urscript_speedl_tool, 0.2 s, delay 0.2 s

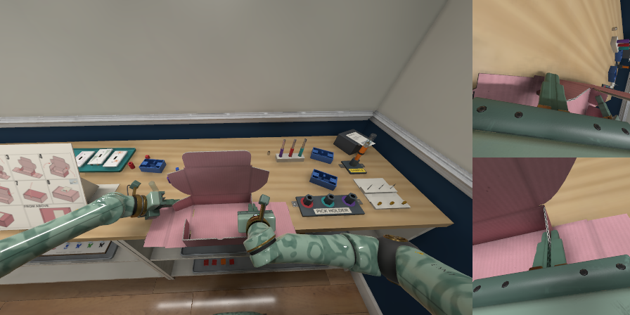R 58 529 298, -2 59 81, 100 -1 4, 2. L -230 542 325, 61 65 46, 72 -70 4, 0. Base. Head -2 43. Camera 571, 0 68 73, 100 0 0

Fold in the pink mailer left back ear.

speedl(in_tool([0.000, 0.000, 0.000, 0.00, 0.00, 0.00]), a=5) # right
rq_move(255) # right
speedl(in_tool([-0.111, 0.100, 0.035, 0.40, -0.04, 0.22]), a=5) # left
rq_move(255) # left
set_base([0.000, 0.000, 0.00])
set_head([0.00, 0.00])
